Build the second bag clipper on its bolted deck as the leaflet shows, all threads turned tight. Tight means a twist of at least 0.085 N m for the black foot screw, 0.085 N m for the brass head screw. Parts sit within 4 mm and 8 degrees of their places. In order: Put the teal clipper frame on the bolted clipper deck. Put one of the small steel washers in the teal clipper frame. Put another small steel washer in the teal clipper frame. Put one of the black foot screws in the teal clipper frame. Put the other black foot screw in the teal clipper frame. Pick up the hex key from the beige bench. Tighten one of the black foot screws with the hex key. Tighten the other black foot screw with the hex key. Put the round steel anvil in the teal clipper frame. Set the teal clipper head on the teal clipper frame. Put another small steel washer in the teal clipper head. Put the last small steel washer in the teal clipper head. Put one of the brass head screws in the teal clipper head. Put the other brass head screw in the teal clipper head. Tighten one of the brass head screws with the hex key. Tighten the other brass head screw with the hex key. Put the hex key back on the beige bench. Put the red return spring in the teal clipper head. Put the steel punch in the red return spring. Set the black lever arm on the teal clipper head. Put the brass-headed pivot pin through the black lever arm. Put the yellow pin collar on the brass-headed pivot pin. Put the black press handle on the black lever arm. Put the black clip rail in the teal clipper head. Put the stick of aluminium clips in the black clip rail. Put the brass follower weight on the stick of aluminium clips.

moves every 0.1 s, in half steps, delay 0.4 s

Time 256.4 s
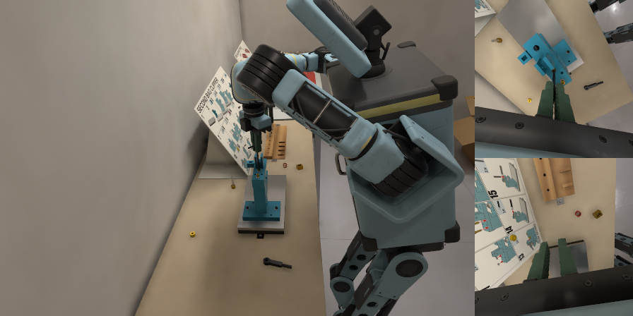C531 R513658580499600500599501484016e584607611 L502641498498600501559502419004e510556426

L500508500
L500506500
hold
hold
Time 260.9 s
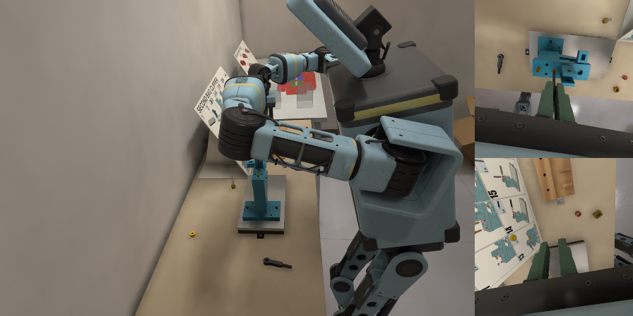C531 R513658580499600499599501484016e584607611 L502641497500600501528499596004e494585420

L500500500500396500500
L502500501500396500500
L500502500500396500500
L498498499500396500500e512472504
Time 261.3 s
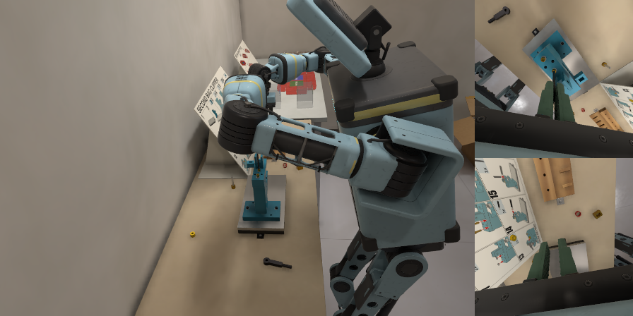C531 R513658580499600499599501484016e584607611 L502641497501600503444498583004e495580419

L500498500500396500500
L500500500500398500500
L500500500500396500500e517470508
L500500500500396500500
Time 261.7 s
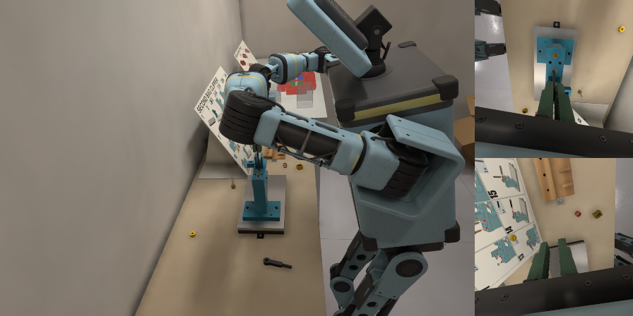C531 R513658580499600499599501484016e584607611 L502641497499600503402499520004e498575420

L500500500500396500500
L500500500500396500500
L500500500500396500500e523468513
L500498500500396500500
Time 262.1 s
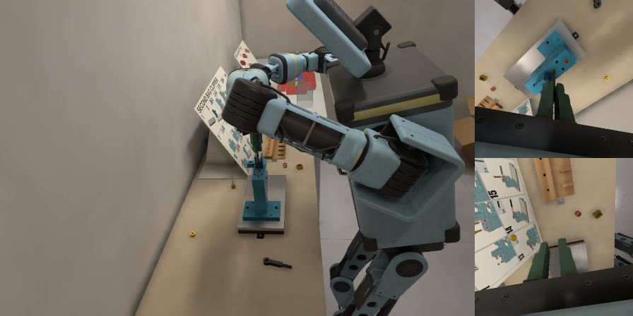C531 R513658580499600499599501484016e584607611 L502641497499600503411500455004e501569421

L500498500500396500500
L500500500500398500500
L500500500500398500500e529468517
L500500500500408500500
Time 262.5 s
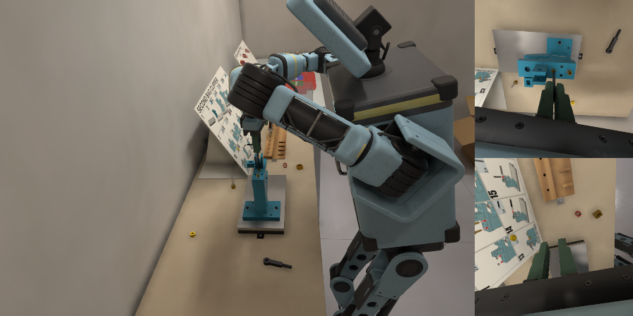C531 R513658580499600500599501484016e584607611 L502641497498600502478502403004e505562423

L500500500500426500500
L500504500500458497500
L500506500500486500500
L498510499500498500500
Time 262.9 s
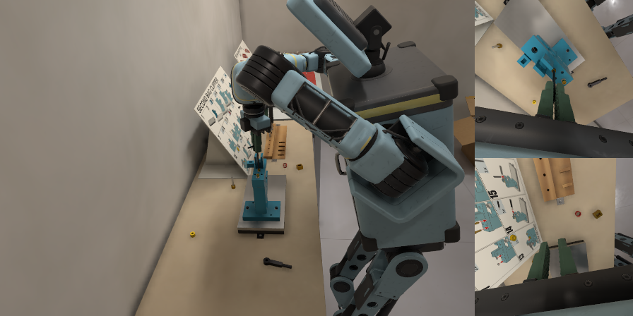C531 R513658580499600499599501484016e584607611 L502641498498600501552502415004e511556427

L501508498
hold
L500502500
hold
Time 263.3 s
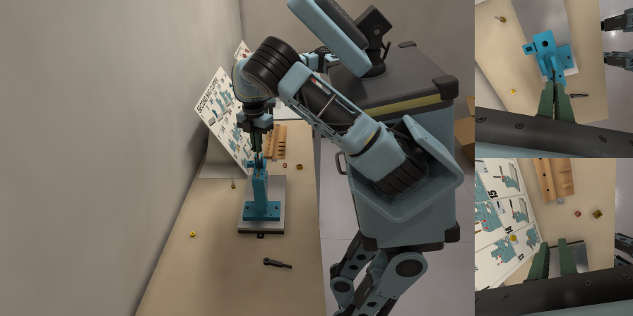C531 R513658580499600499599501484016e584607611 L502642498498600501578502438004e514553429

hold
L500502500500544500500
L500502500500588500500
L500502500500604500500
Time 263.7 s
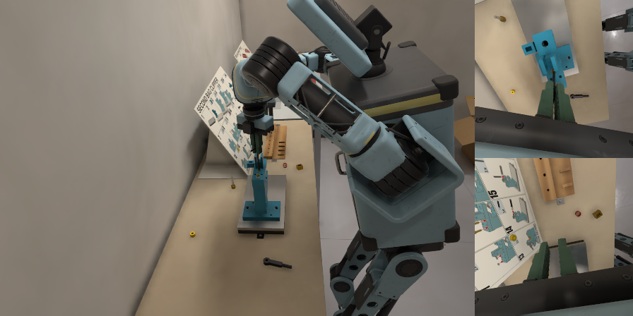C531 R513658580499600499599501484016e584607611 L502642498498600501578502438004e514553429

L500502500500604500500
L500502500500606500500
L500502500501606498500e477528485
L500502500501606498500
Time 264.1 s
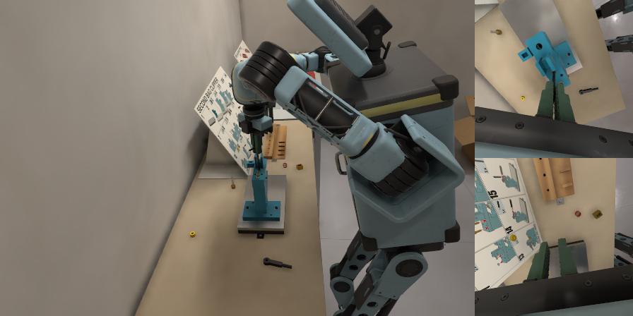C531 R513658580499600499599501484016e584607611 L502642498498600501563502422004e511556427

L500502500500606500500
L500502500500606500500
L500502500500606500500
L501502498500604500500
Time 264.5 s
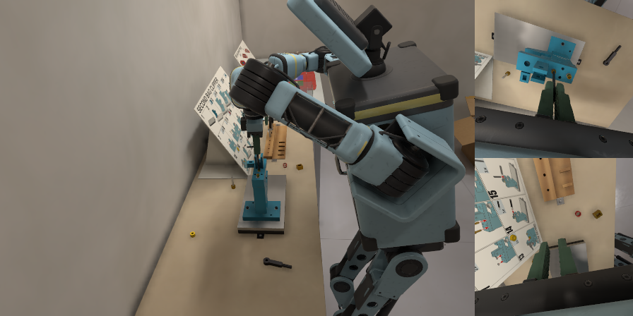C531 R513658580499600499599501484016e584607611 L502642498498600502481501402004e505562424

L501502498500604500500e485528494
L500502500498606499500
L500502500498606499500
L501502498500606500500
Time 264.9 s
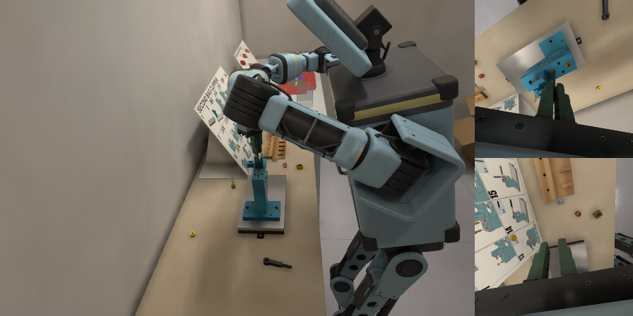C531 R513658580499600499599501484016e584607611 L502643498498600503417500444004e501569421

L501502498500604500500e490524497
L500502500500604500500
L500502500498604499500
L500502500498606499500e493522500
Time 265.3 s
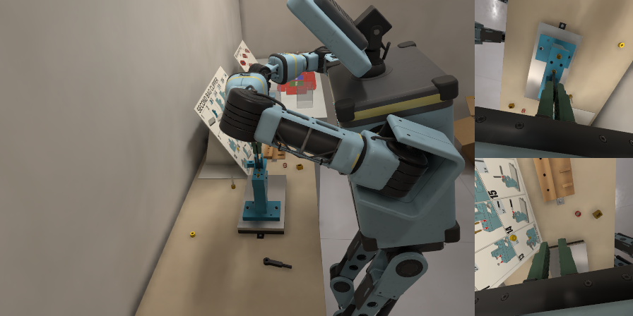C531 R513658580499600499599501484016e584607611 L502643498499600503402499519004e497575420

L500502500500604500500
L500502500500604500500
L500502500500604500500
L500502500498604499500e496516502
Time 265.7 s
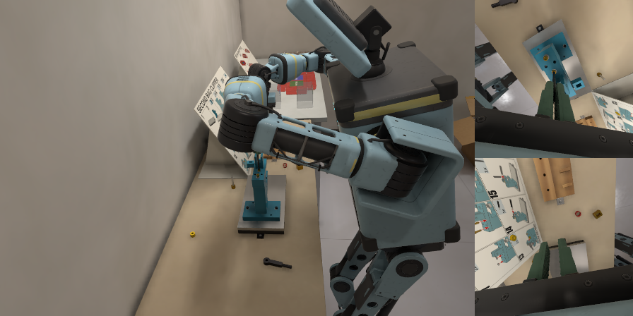C531 R513658580499600499599501484016e584607611 L502643497500600503443498582004e495581420

L500502500498606499500
L500502500500606500500
L501502498500602500500
L500502500500586500500e499510502
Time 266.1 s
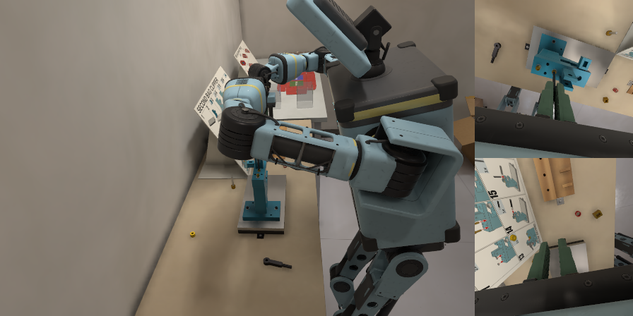C531 R513658580499600499599501484016e584607611 L502643497500600502517498599004e494585420

L500502500498568499500
L500496500498538499500
L501488498500506500500
L501488498500458500500
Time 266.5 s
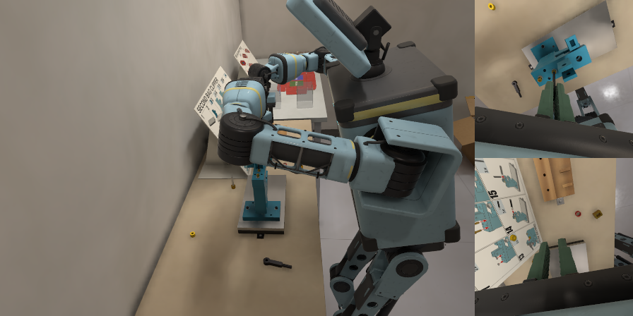C531 R513658580499600499599501484016e584608611 L502643497500600501581500558004e493589420

L500494500500418500500
L500500500500400500500
L500500500500396500500e505478496
L500500500500396500500
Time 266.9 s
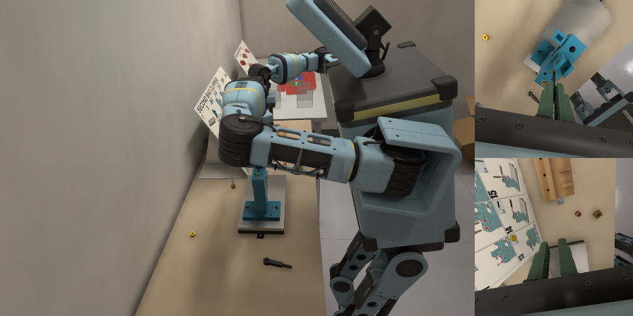C531 R513658580499600499599501484016e584607611 L502643497500600500595500531004e493589421

L500498500500396500500
L500500500500396500500
L500500500500396500500
L500500500500396500500e507476498
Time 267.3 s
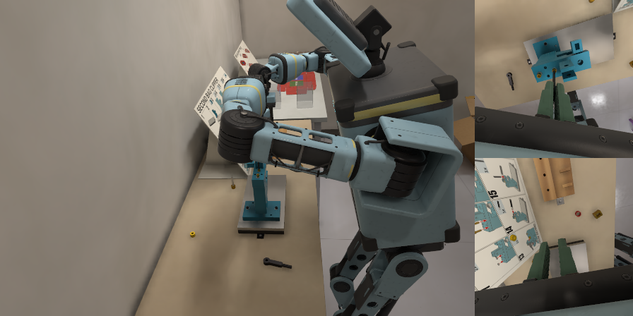C531 R513658580499600499599501484016e584607611 L502641497500600501554499584004e494586420

L500500500500396500500
L500500500500398500500
L500500500500396500500
L500500500500396500500
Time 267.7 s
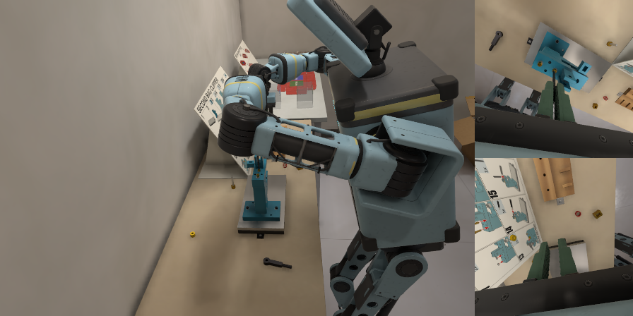C531 R513658580499600499599501484016e584607611 L502641497500600501489499599004e495582420

L499500502502396501500e513468500
L500500500502396501500
L500498500500396500500
L500498500500396500500
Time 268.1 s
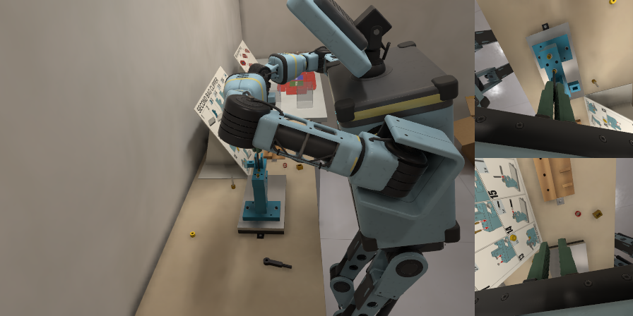C531 R513658580499600499599501484016e584607611 L502641497500600502417499555004e497577420

L500500500500396500500
L500500500500396500500e518470509
L500500500500396500500
L500500500500396500500
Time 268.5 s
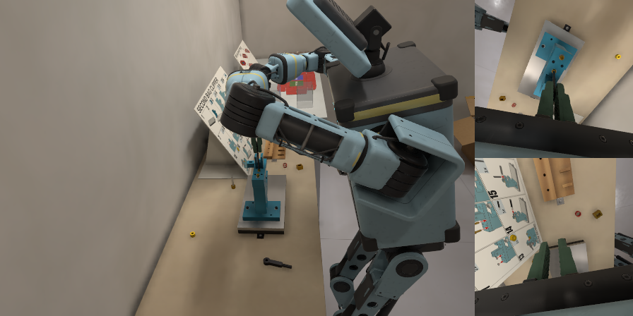C531 R513658580499600499599501484016e584607611 L502641497499600503402499482004e499571420

L500500500500396500500e525468517
L500498500500398500500
L500498500500398500500
L500502500500396500500
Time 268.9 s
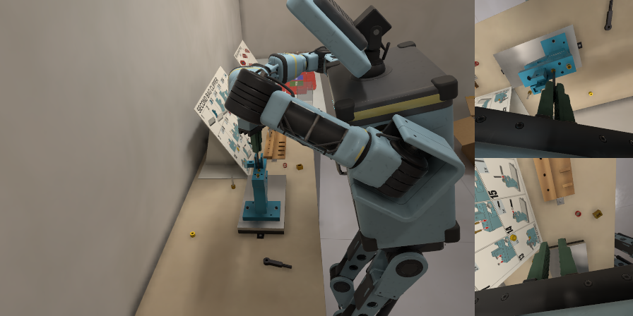C531 R513658580499600500599501484016e584607611 L502641497498600502443501418004e503565422

L500500500500398500500
L500500500500410500500
L500500500500426500500
L500504500500456500500
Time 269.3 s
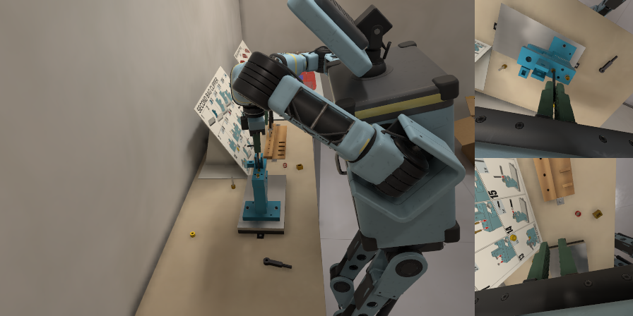C531 R513658580499600499599501484016e584607611 L502641497498600502506502400004e508558425

L500506500
L498508499
L500508500
hold
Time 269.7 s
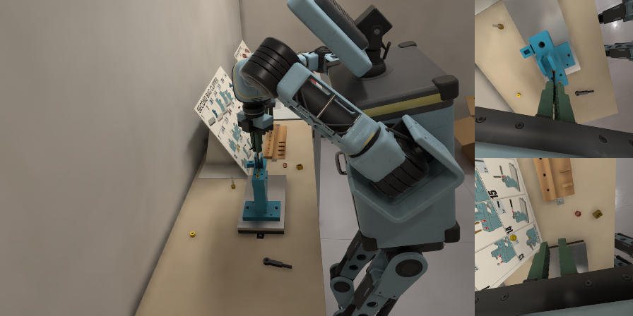C531 R513658580499600499599501484016e584607611 L502641498498600501574502433004e514553429

L501502498
hold
hold
L500502500498544499500
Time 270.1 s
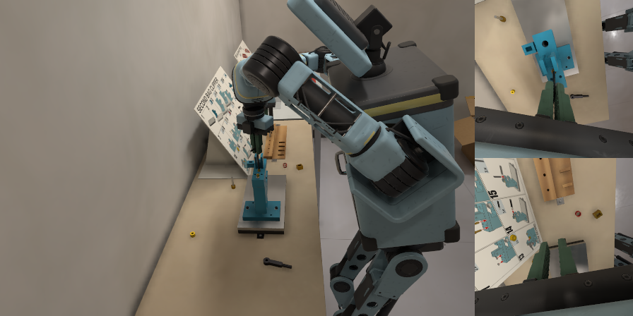C531 R513658580499600499599501484016e584607611 L502643498498600501578502438004e514553429

L500502500500588500500
L500502500500602500500e472526481
L500502500501604498500
L500502500500606500500
